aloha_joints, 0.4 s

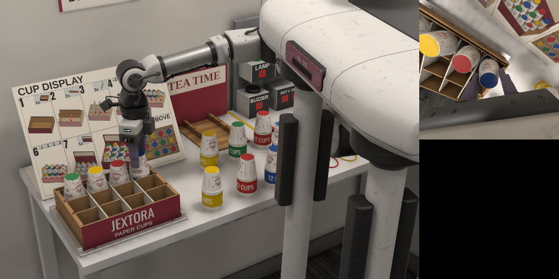R joints 0 102 -98 98 -79 81 34, 593 390 111, 0 0 -100, 88 -47 0, 42. Torso joints 632. Base. Camera -751 534 869, 86 -21 -47, -25 -97 -1
[0.009, 1.784, -1.702, 1.704, -1.373, 1.417, 0.585, 0.38, 0.632, 0.000, 0.000, 0.000]

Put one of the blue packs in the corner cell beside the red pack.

[0.006, 1.769, -1.720, 1.706, -1.389, 1.402, 0.589, 0.49, 0.632, 0.000, 0.000, 0.000]
